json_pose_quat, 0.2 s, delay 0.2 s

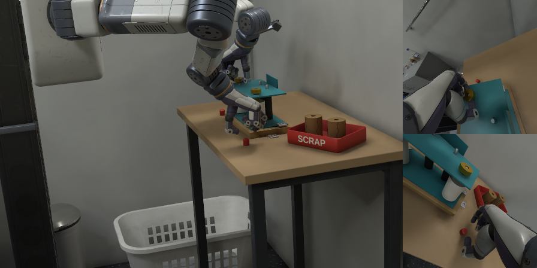R 482 -149 31, 0 0 -100, 100 -2 0, 22, tips 16 21 106, 17 73 108, 7 43 74, -10 40 66, -22 39 59. L 542 103 116, 0 0 -100, 40 -92 0, 14, tips 18 -27 106, 18 -67 108, 6 -44 74, -10 -41 66, -21 -38 60. Base. Camera -4 -1795 540, 21 94 -28, 97 -24 -8
{"right": {"position": [0.482, -0.149, 0.031], "rotation": [0.001, 0.714, 0.701, 0.000], "gripper": 0.022, "thumb": [0.016, 0.021, 0.106], "index": [0.017, 0.073, 0.108], "middle": [0.007, 0.043, 0.074], "ring": [-0.010, 0.040, 0.066], "little": [-0.022, 0.039, 0.059]}, "left": {"position": [0.542, 0.103, 0.116], "rotation": [0.001, 0.979, 0.202, 0.000], "gripper": 0.014, "thumb": [0.018, -0.027, 0.106], "index": [0.018, -0.067, 0.108], "middle": [0.006, -0.044, 0.074], "ring": [-0.010, -0.041, 0.066], "little": [-0.021, -0.038, 0.060]}, "base": [0.000, 0.000, 0.000]}

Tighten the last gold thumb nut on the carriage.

{"right": {"middle": [0.007, 0.044, 0.073], "little": [-0.021, 0.039, 0.059]}, "left": {"position": [0.543, 0.104, 0.115], "rotation": [0.001, 0.999, -0.040, -0.001], "gripper": 0.000, "thumb": [0.017, -0.034, 0.103], "index": [0.018, -0.058, 0.103], "middle": [0.006, -0.044, 0.071], "ring": [-0.010, -0.041, 0.063], "little": [-0.020, -0.039, 0.056]}}
